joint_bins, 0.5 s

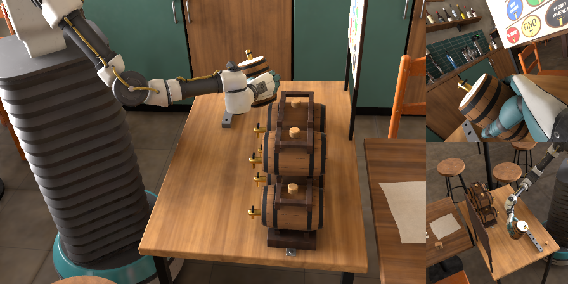R joints 17 29 67 101 -45 -15, 568 -280 133, 29 86 -42, 96 -24 17, 96, tips 14 -13 122, 20 107 123, 3 107 125, -13 106 122, -29 102 104. Torso joints 428. Base. Camera -124 -1453 918, 31 73 -60, 88 -46 -10

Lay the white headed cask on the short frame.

139 135 139 77 88 120 238 128 128 128 128 128 128 128 128 128 128 128 128 128 128 128 128 128 128 128
